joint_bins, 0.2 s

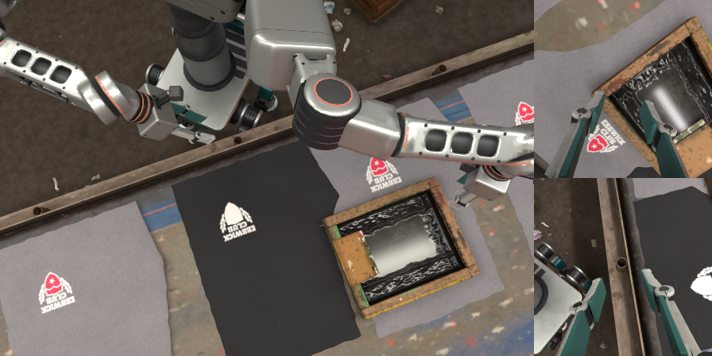R joints 94 -4 -86 87 -90 76 -73, 364 225 143, -28 47 -83, 67 72 18, 51. L joints 117 28 88 84 43 96 -54, 257 828 158, 8 7 -99, 100 -5 8, 51. Torso joints 300. Camera 582 506 1087, -18 -9 -98, -42 91 -1

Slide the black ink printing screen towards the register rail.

112 119 129 118 128 113 146 90 126 144 141 93 129 119 106 90 128
